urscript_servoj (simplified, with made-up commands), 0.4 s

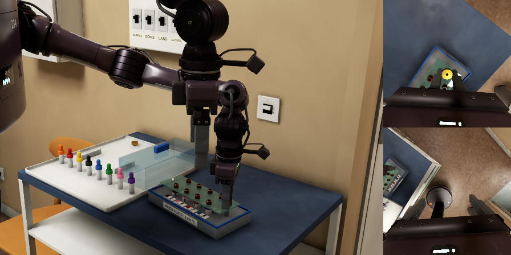R joints 135 33 -130 99 -72 34 148, 505 -201 355, 0 0 -100, 0 -100 0, 110. L joints 67 11 -67 36 -80 -28 91, 609 137 75, 1 0 -100, -30 -95 0, 24. Torso joints 893. Base. Camera 452 -897 620, 6 95 -31, 100 -5 2
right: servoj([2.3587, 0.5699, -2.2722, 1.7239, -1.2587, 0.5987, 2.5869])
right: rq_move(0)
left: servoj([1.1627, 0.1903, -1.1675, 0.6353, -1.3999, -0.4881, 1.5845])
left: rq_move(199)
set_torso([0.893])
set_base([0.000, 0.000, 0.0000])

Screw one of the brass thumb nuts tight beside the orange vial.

right: servoj([2.3582, 0.5693, -2.2725, 1.7229, -1.2586, 0.5989, 2.5864])
left: servoj([1.2075, 0.1940, -1.3053, 0.6428, -1.3768, -0.3600, 0.8624])
left: rq_move(255)
